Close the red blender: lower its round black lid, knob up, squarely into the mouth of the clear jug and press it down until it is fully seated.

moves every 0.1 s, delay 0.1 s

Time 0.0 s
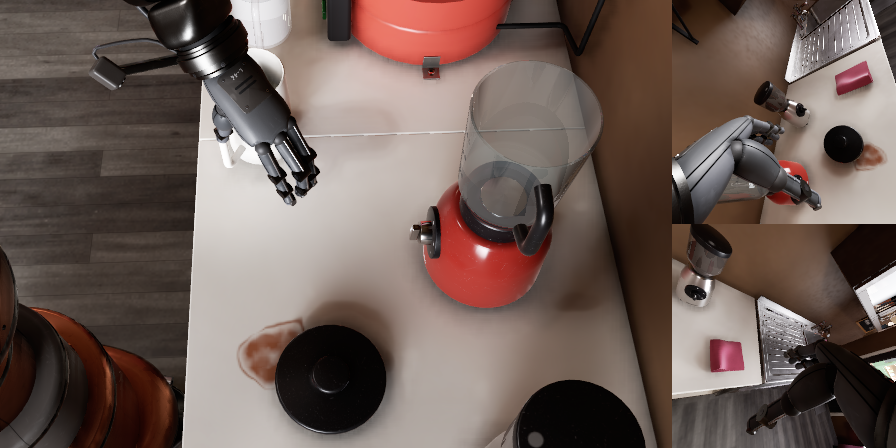C562 R442647264500600500573500432080t513490603i518589604m503590605r489590602e363554298 L482659350500600500427500568081t513510603i518411604m503411605r489410602e419555386

hold
Lm500501500
Li498500500m500516499r500509501
Li496500500m500537488r500536496
Li496500500m501547468r502554473
Li497500500m502536463r502545457
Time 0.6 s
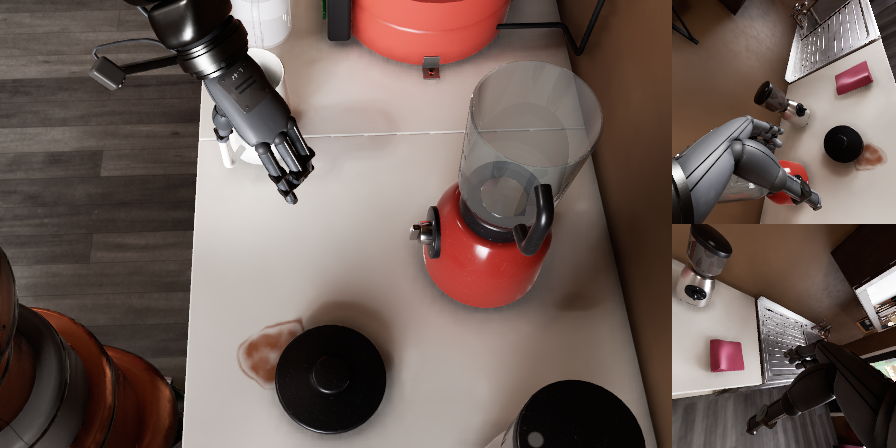C562 R442647264500600500573500432080t513490603i518589604m503590605r489590602e363554298 L482659350501600500427500568074t513510603i515411604m503437600r489433602e419555386

Lm501517472r502522461
hold
Lm500502494
Lm500500496r500499496
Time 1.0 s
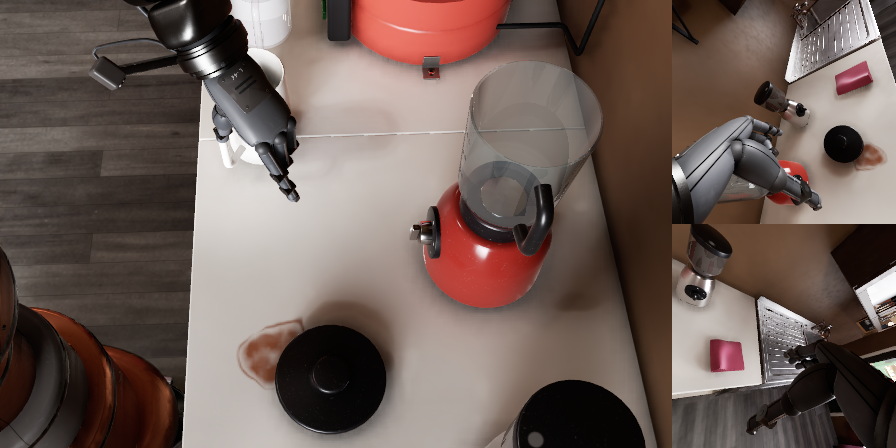C562 R442647264500600500573500432080t513490603i518589604m503590605r489590602e363554298 L482659350501600500427500568061t513511603i513411604m505463566r491467559e419555386

hold
Le500501504
hold
Le500502508
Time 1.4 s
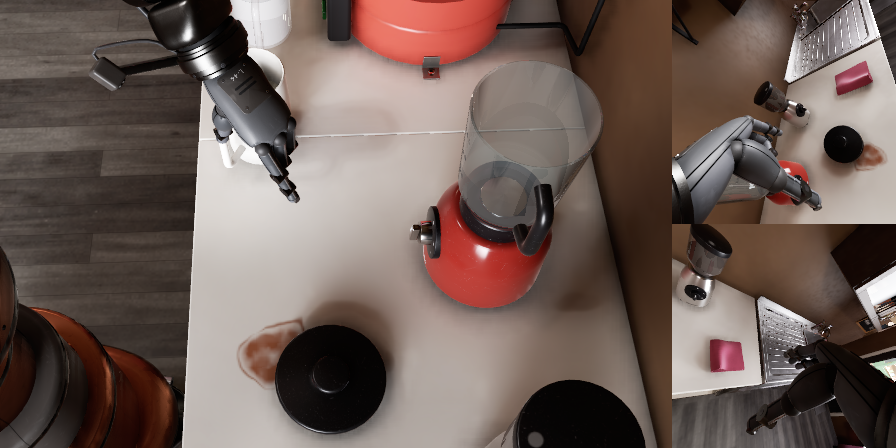C562 R442647264500600500573500432080t513490603i518589604m503590605r489590602e363554298 L482659350501600500427500568061t513511603i513411604m505463563r491466556e419555387

hold
Le500502508
L499499499
Le500502508
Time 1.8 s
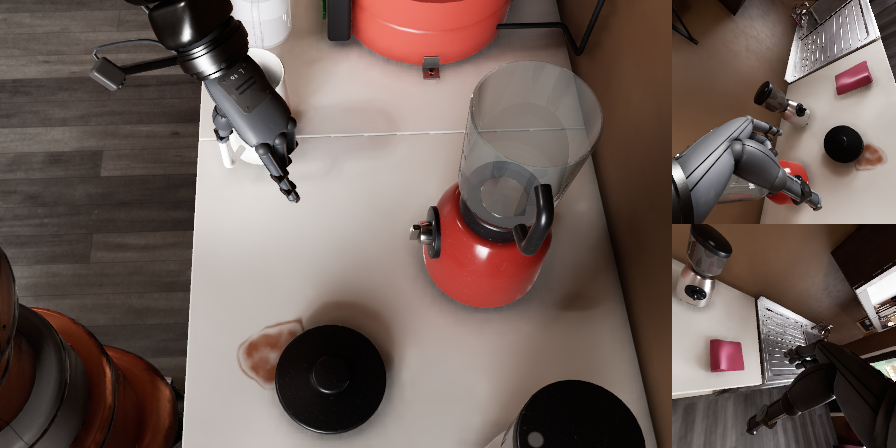C562 R442647264500600500573500432080t513490603i518589604m503590605r489590602e363554297 L482659350501600500427500568061t513511603i513411604m505463563r491466556e419556390

hold
Le500503508
hold
Le500503507
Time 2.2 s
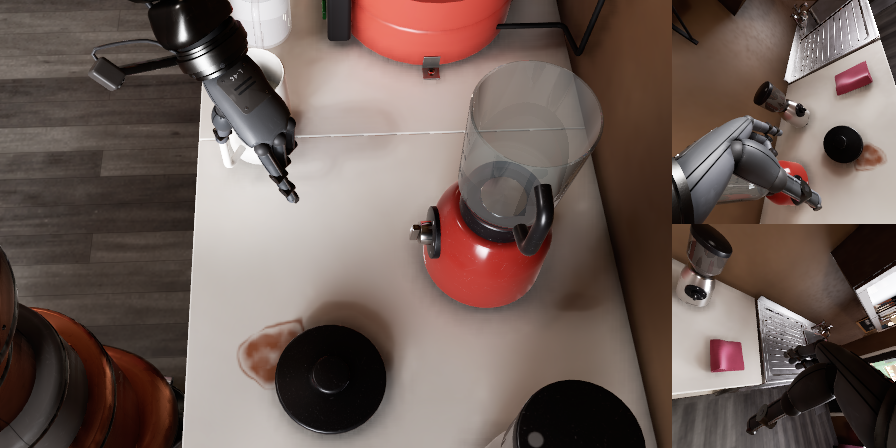C562 R442647264500600500573500432080t513490603i518589604m503590605r489590602e363554298 L481659350500600500427500568061t513511603i513411604m505463563r491466556e419557393

L500499500
hold
Le500502506
hold
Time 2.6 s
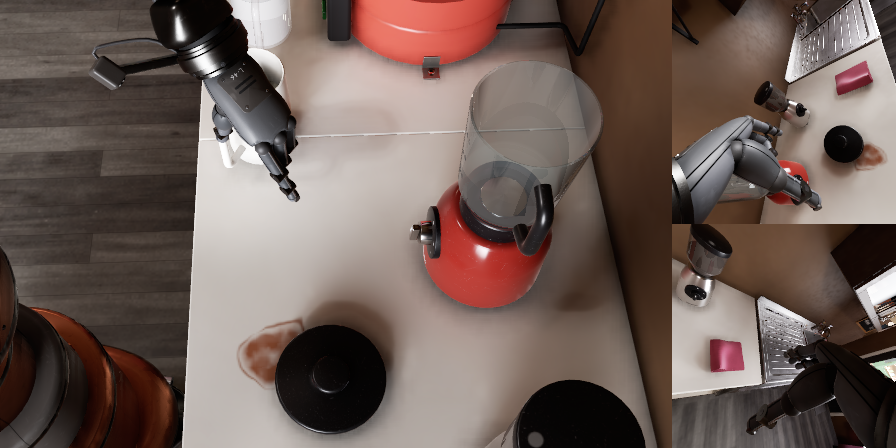C562 R442647264500600500573500432080t513490603i518589604m503590605r489590602e363554298 L482659350500600500427500568061t513511603i513411604m505463563r491466556e419557394

L501502500499499500500t500495501i500504501
L502507496498497500500
L504514493497494500500t500494501i500506501
L507522489495490501500t500491502i500510502r500500499e522520511
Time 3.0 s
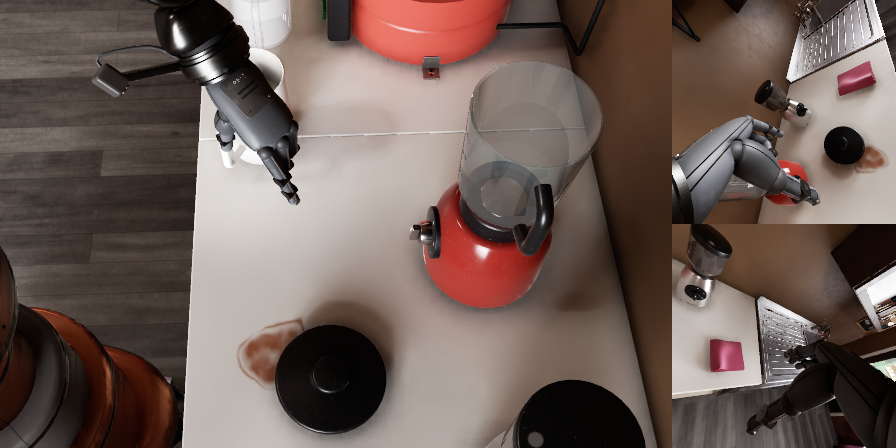C562 R442647264500600500573500432080t513490603i518589604m503590605r489590602e363554298 L482661349500600498425502566055t513506604i513415605m505463563r491466556e421559397

L509529486494487502500t500497500i500503500e529528512
L511534483493485501500t500490501i500510501m501500499e535539515
L512538483492483501500t500501499i500498499m501500500
L512538482492483501500
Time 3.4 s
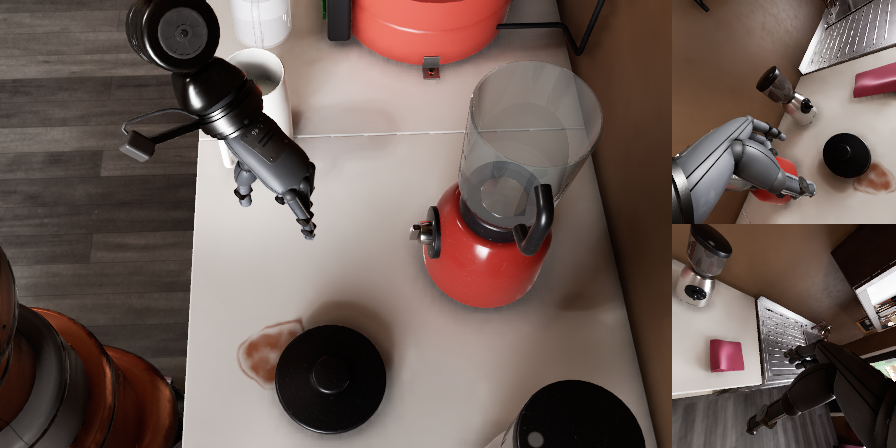C562 R442647264500600500573500432080t513490603i518589604m503590605r489590602e363554298 L487675342500599488413505548042t513498605i513424606m505463562r491466555e433572403

L511538482492483501500
L511538481492483501500
L511539481492482501500e524561503
L511540482492482501500e520562499
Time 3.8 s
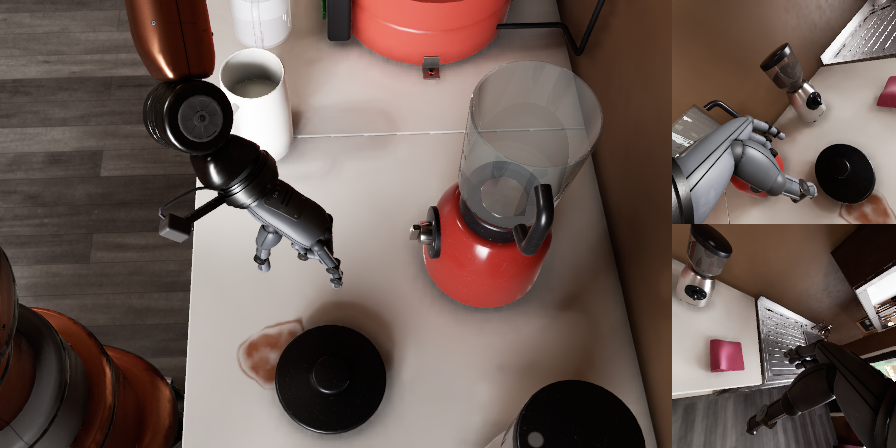C562 R442647264500600500573500432080t513490603i518589604m503590605r489590602e363554298 L492692334502597476403508523048t513502604i513420605m506463562r491466555e447595407

L510540484492483501500e515560495
L509541485492483501500e511559492
L507542487492483501500e506558490
R499499500 L506542489492483501500e501556490
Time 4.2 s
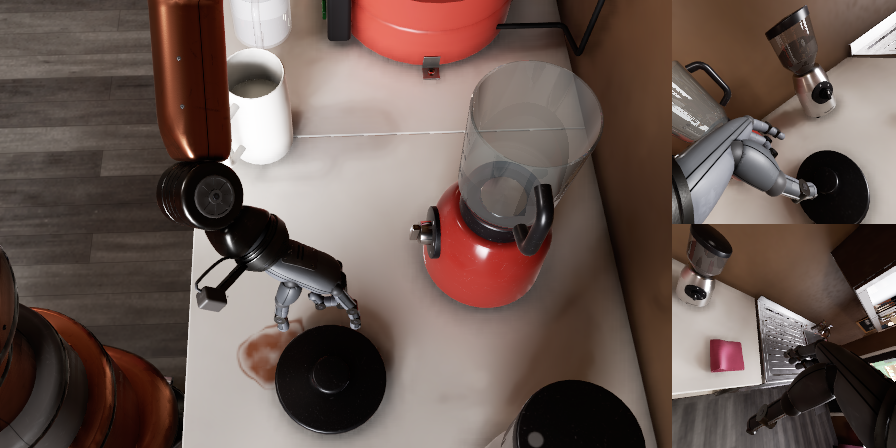C562 R442647264500600500573500432080t513490603i518589604m503590605r489590602e363555297 L497710327508593465400507496048t513502604i513420605m506463562r491466555e454622405

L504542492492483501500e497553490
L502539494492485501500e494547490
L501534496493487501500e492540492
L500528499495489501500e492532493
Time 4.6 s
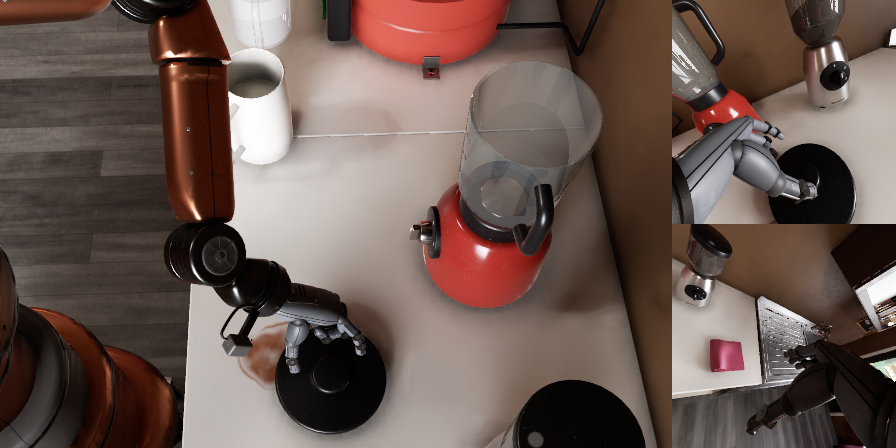C562 R442647264500600500573500432080t513490603i518589604m503590605r489590602e363554297 L499728323515589457404503472048t513502604i513420605m506463562r491466555e453645400

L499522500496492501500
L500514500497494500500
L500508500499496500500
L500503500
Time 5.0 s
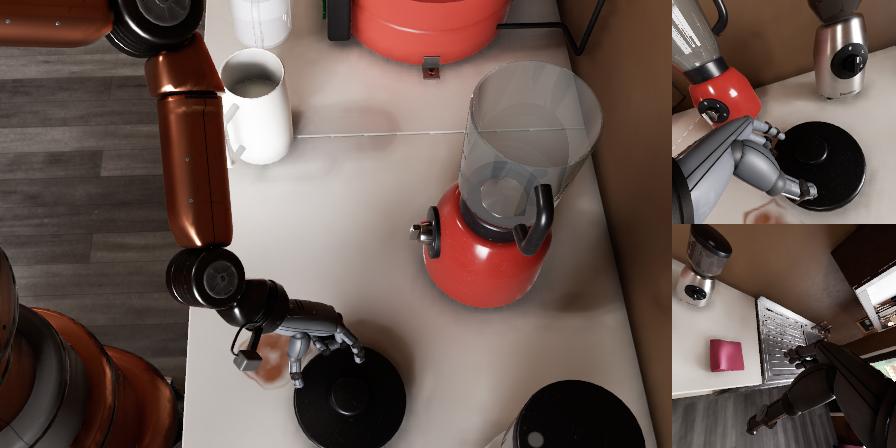C562 R442647264500600500573500432080t513490603i518589604m503590605r489590602e363554297 L499736323520587454408500460048t513502604i513420605m506463562r491466555e450656398

hold
hold
L505500495
L510500488
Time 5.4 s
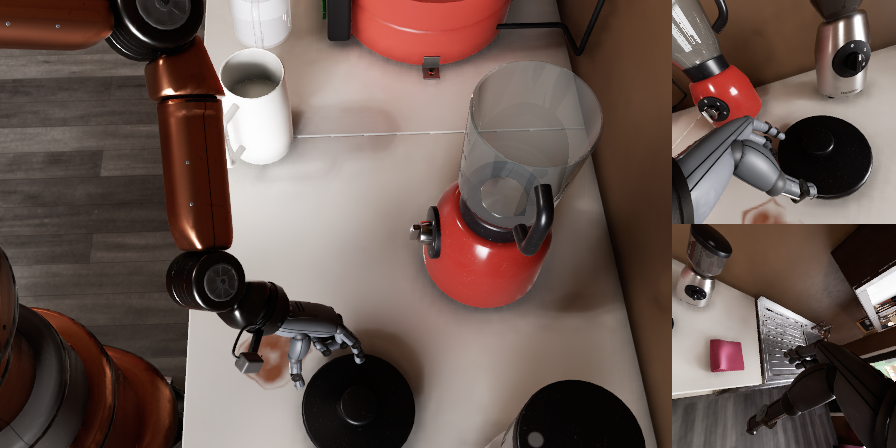C562 R442647264500600500573500432080t513490603i518589604m503590605r489590602e363554297 L499737323520587455408500460048t513502604i513420605m506463562r491466555e450657397

L515501483
L518501481e504504480
L515500484e503504483
L510500490
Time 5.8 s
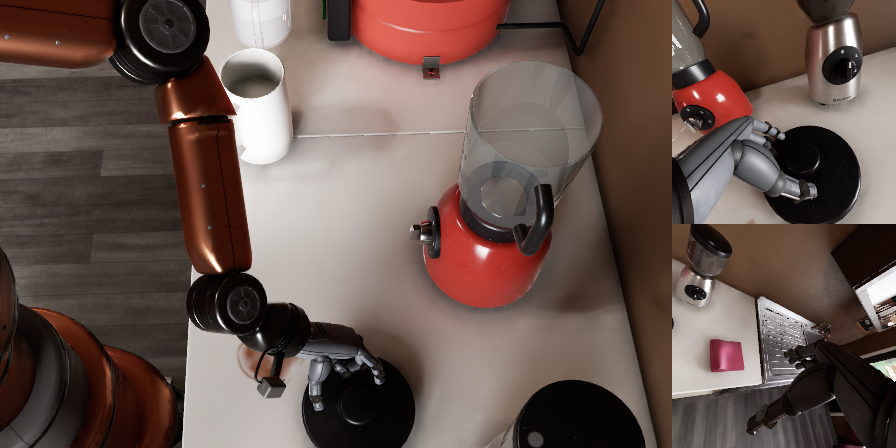C562 R442647264500600500573500432080t513490603i518589604m503590605r489590602e363554297 L506737315520587455408500460048t513502604i513420605m506463562r491466555e452658390

L504500495
hold
hold
hold
L500504500t500496501i500504501
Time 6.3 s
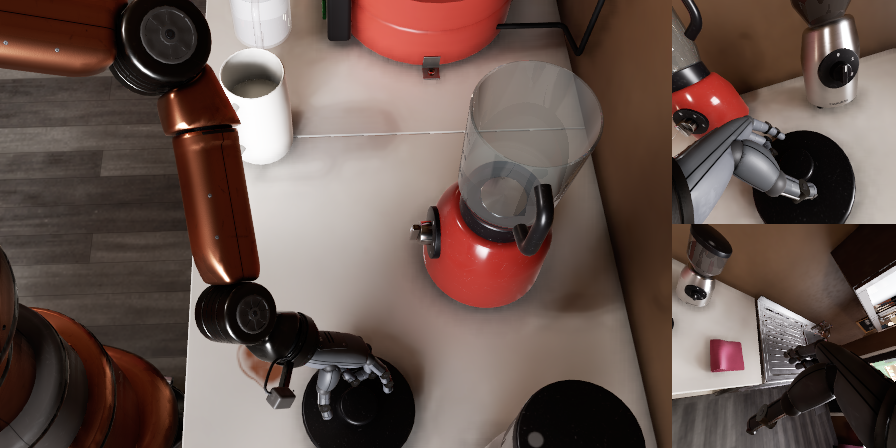C562 R442647264500600500573500432080t513490603i518589604m503590605r489590602e363554297 L508737313520587455408500460048t513502604i513420605m506463562r491466555e453658387

L500508500t500490501i500510501m500500498r500500499
L500509500t500495501i500505501m499500500r501500500
L500509501t500491500i500509500m500500498r500500498
L499508500t500501500i500499500m500500501r500500501
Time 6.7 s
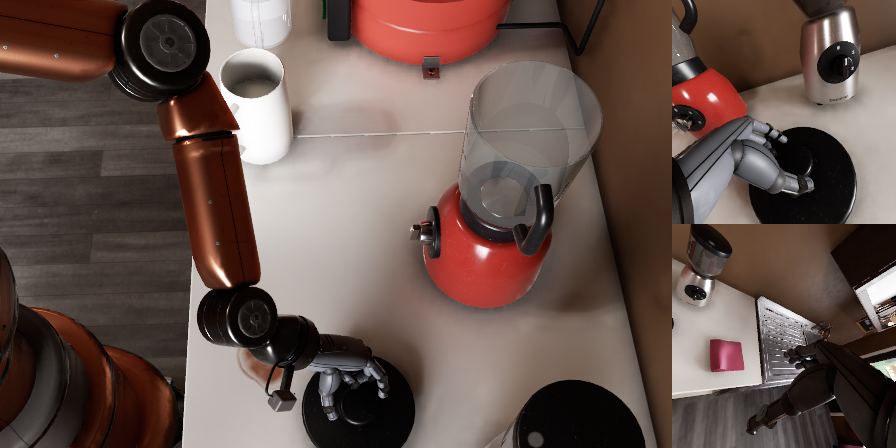C562 R442647264500600500573500432080t513490603i518589604m503590605r489590602e363554297 L508741313520587455408500460038t513495605i513426606m505463562r492466555e453660386

L500506500t500493500i500507500m500500499r500500499
Lt500505499i500495499m500500501r500500502
Lr500500501
Lt500502499i500499499
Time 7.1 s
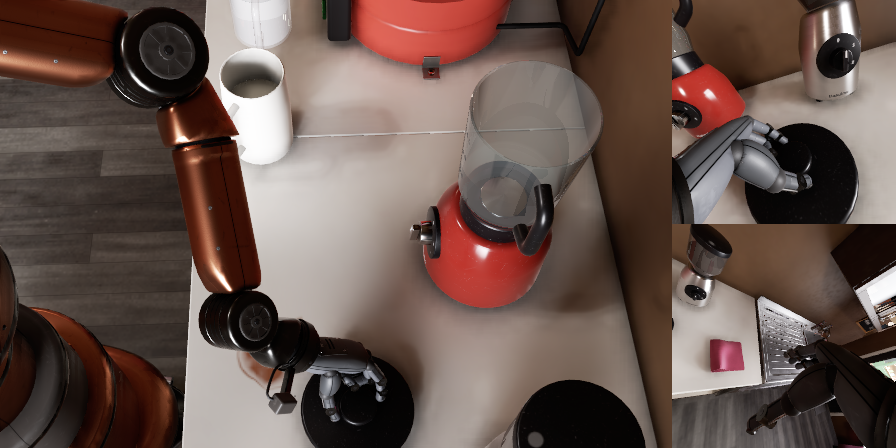C562 R442647264500600500573500432080t513490603i518589604m503590605r489590602e363554297 L508743313520587455408500460035t513494605i513428606m505463561r492466555e452661385

Lt500490500i500512500m500500499r500500499
Lt500495500i500505500m500500501r500500501
Lt500495500i500505500r500500501
Lt500495500i500505500m500500501r500500501
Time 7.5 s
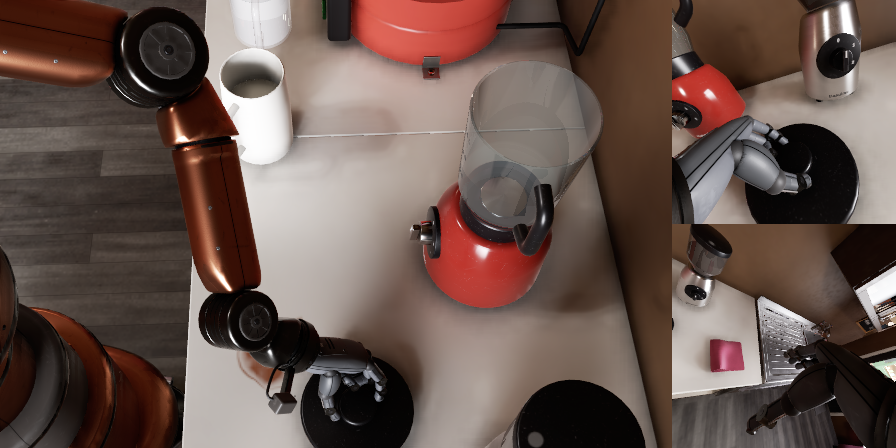C562 R442647264500600500573500432080t513490603i518589604m503590605r489590602e363554297 L508743313520587455408500460032t513492605i513431605m505463562r492466556e452661385

Lt500487499i501514498m500500498r500500498
Lt501479497i502522496
Lt501478497m500500497r500500497
Lt502477496i502522496m500500497
Li502522495r500500498
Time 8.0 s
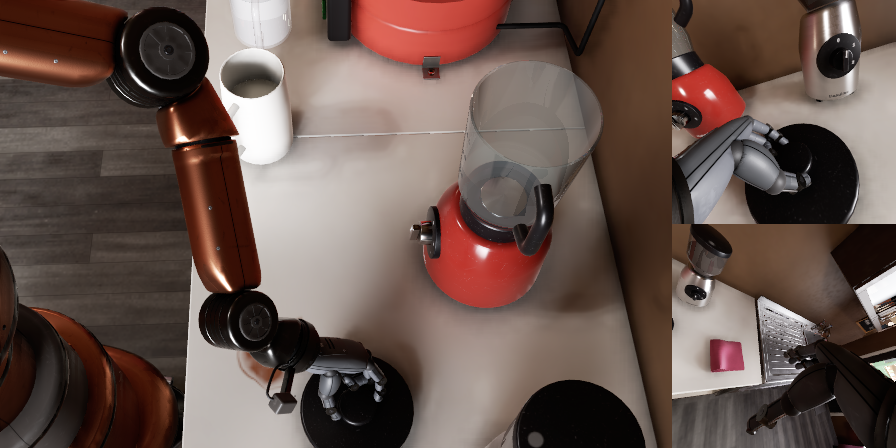C562 R442647264500600500573500432080t513490603i518589604m503590605r489590602e363554297 L508743313520587455408500460030t513490605i513433605m505463560r492466553e452661385

Lm500500497r500500498
Lr500500498
hold
L500499500m500500497r500500498
L500494500
L499487500
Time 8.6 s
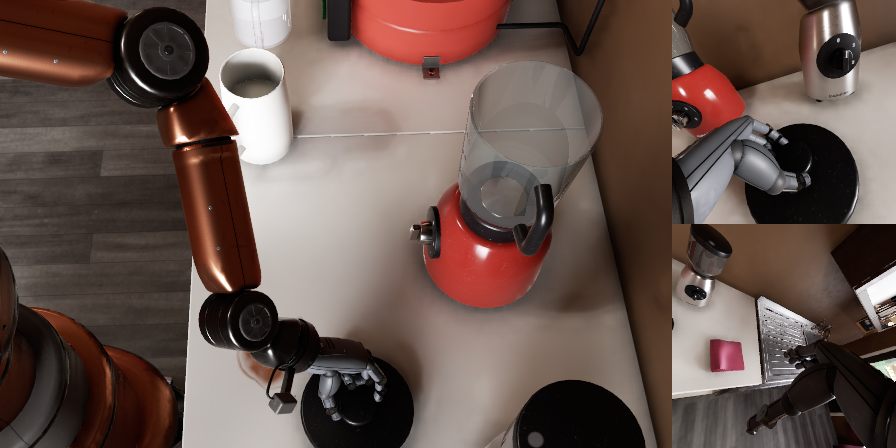C562 R442647264500600500573500432080t513490603i518589604m503590605r489590602e363554297 L508743313520587455408500460030t513490605i513433605m505463555r492466550e452661385

L500476501500499500500m500499498r500499498
L501466502499498500500e506482511
L502456503500497500500e506476514
L503449504500496500500e508470511
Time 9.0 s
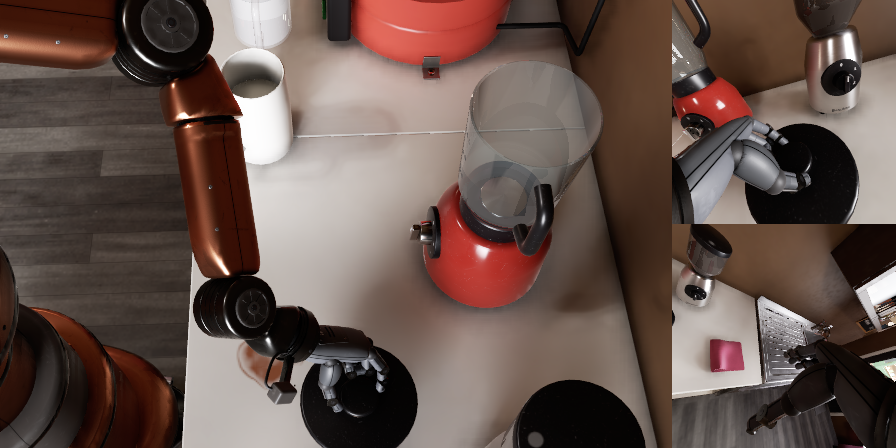C562 R442647264500600500573500432080t513490603i518589604m503590605r489590602e363554297 L509731314521587455409500458030t513490605i513433605m505462553r492465548e454655388

L505446506500496500500r500499499e507466513
L506447508500496500500e506464512
L507446508500496500500e504465511
L507446508500496500500e502465511
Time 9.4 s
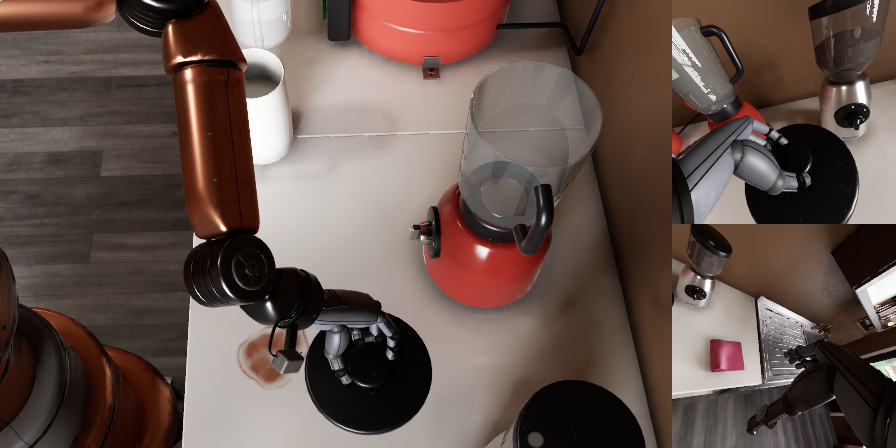C562 R442647264500600500573500432080t513490603i518589604m503590605r489590602e363554297 L511707317524587456412500452030t513490605i513433605m505462553r492464547e457641393

L507447509500496500500e501464509
L507447510500496500500e500464508
L508447510500496500500e497467509
L508447510500496500500
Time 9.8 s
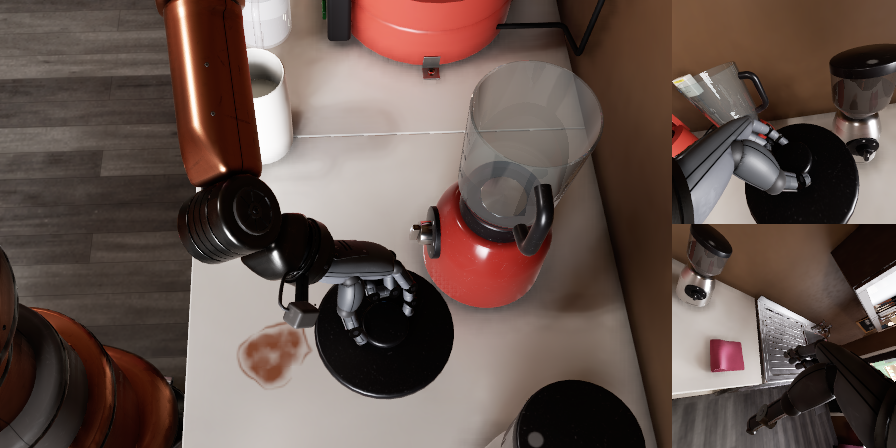C562 R442647264500600500573500432080t513490603i518589604m503590605r489590602e363554297 L514684321527587458415500447030t513490605i513433605m505462553r492464547e457625398

L508447510500496500500
L509448511500496500500e493468506
L513450515500496500500e492474507
L517454521500496500500
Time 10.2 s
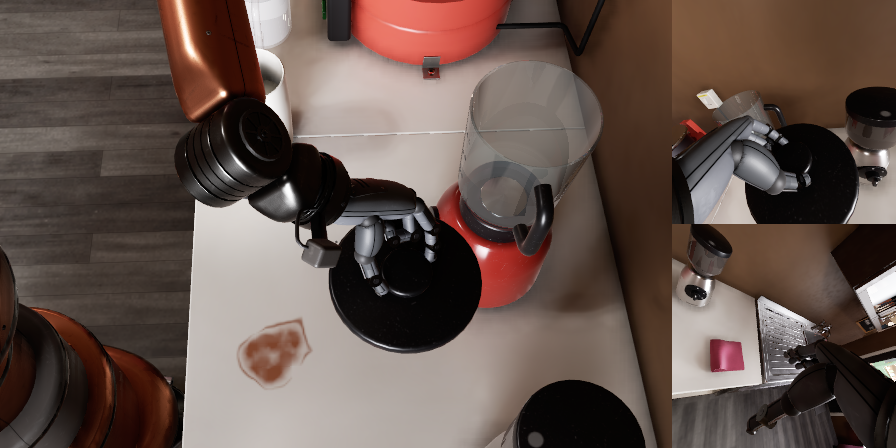C562 R442647264500600500573500432080t513490603i518589604m503590605r489590602e363554297 L518661326529587459419500442030t513490605i513433605m505462553r492464547e455611400

L522462529500496500500
L527472535500495500500e491488511
L531483539500495500500e493497511
L533491541500496499500e495502510
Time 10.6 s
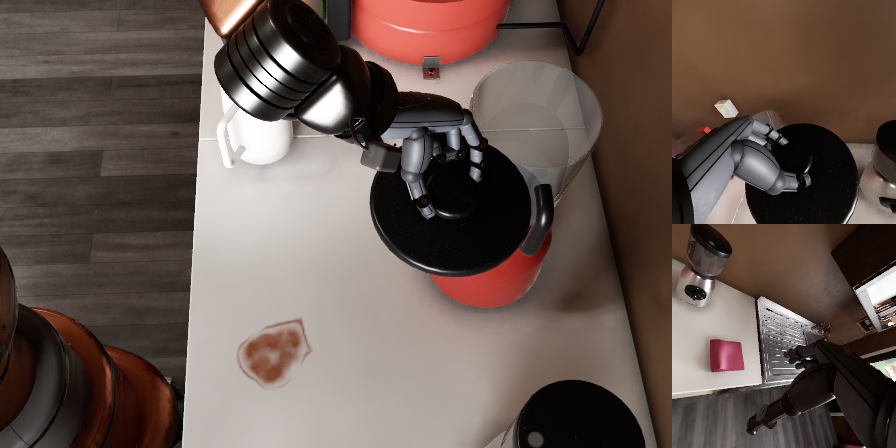C562 R442647264500600500573500432080t513490603i518589604m503590605r489590602e363554297 L528646339531587461423500437030t513490605i513433605m505462553r492464547e451602405

L533497542500496499500e497506509
L532499542500496500500
L530501539500496500500
L527502534500497499500
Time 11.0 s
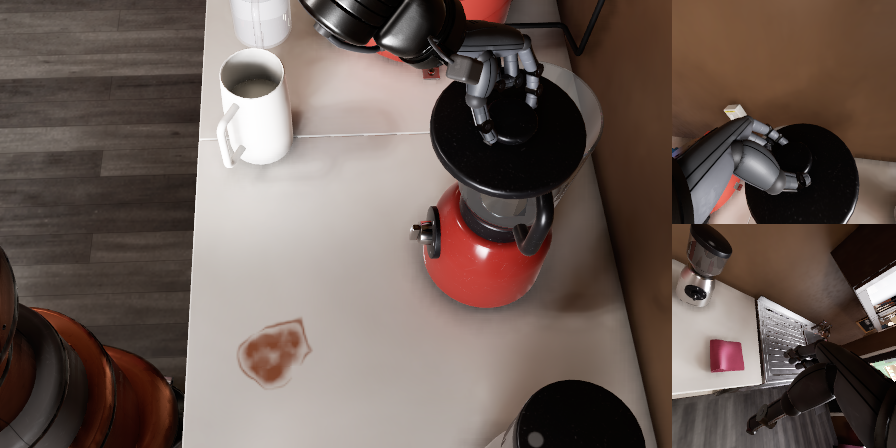C562 R442647264500600500573500432080t513490603i518589604m503590605r489590602e363554297 L543645358534587463427500432030t513490605i513433605m505462553r492464547e449604408

L522503527500497499500
L517505522e504511499
L510506514500498500500
L505506508
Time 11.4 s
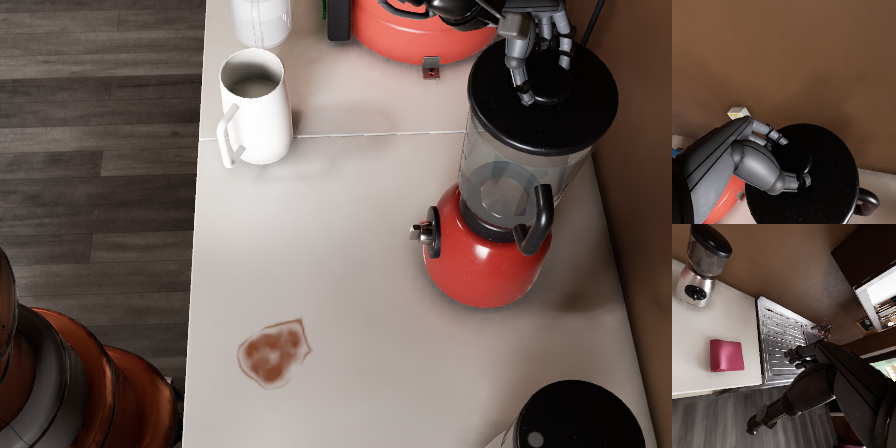C562 R442647264500600500573500432080t513490603i518589604m503590605r489590602e363554297 L552647369535587464429500429030t513490605i513433605m505462553r492464547e450607408

L502503502
L500501500
hold
hold
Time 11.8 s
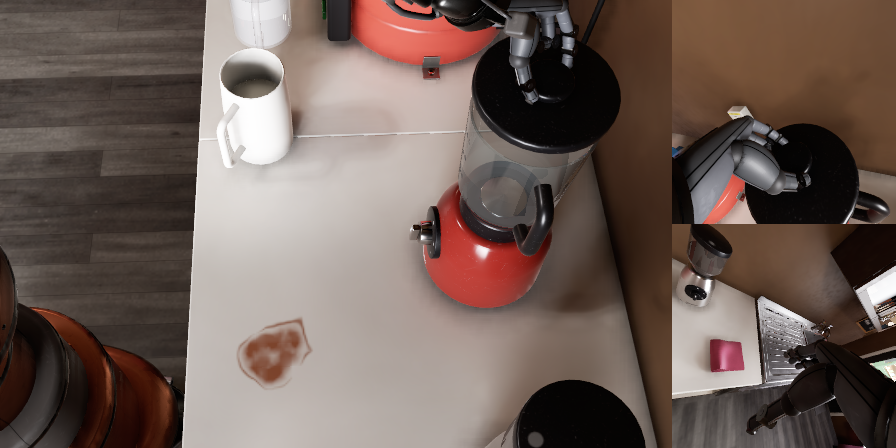C562 R442647264500600500573500432080t513490603i518589604m503590605r489590602e363554298 L553649370536586465430500429030t513490605i513433605m505462553r492464547e451609408

Lt500478496
L499502500
L499505500
L499506500
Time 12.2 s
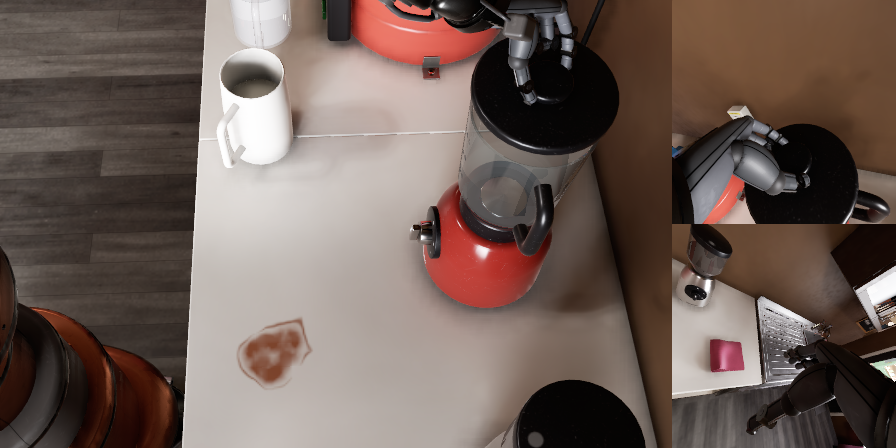C562 R442647264500600500573500432080t513490603i518589604m503590605r489590602e363554298 L553650370536586465430500429030t512490605i513433605m505462553r492464547e451609408

L499506500
L499506500t503477496
L500506500
L500506500
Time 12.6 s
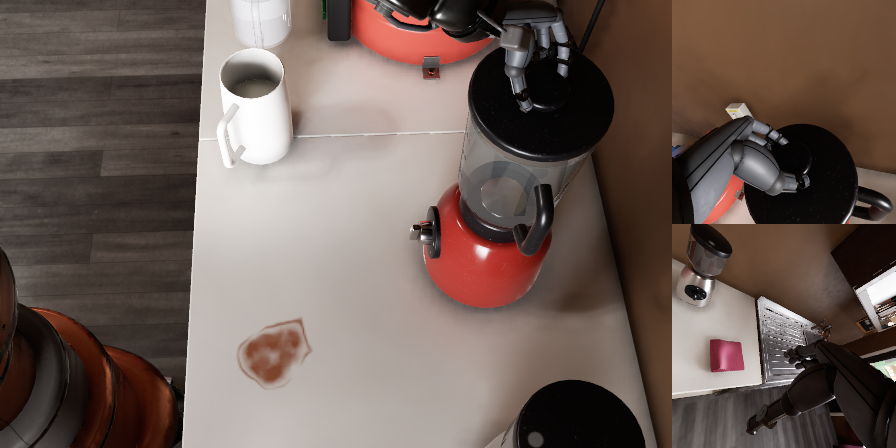C562 R442647264500600500573500432080t513490603i518589604m503590605r489590602e363554298 L553653370536586465430500429030t511490605i513433605m505462553r492464547e451610408

L499506500
L499507500
L499507500
L500508500
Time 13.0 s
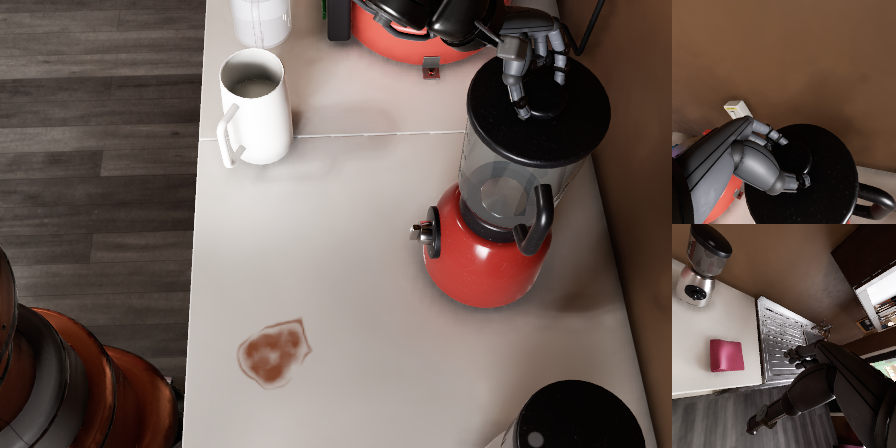C562 R442647264500600500573500432080t513490603i518589604m503590605r489590602e363554298 L553656370536586465430500429030t512490605i513433605m505462553r492464547e451612408

L500510500
L499513500
L500515500
L500517501
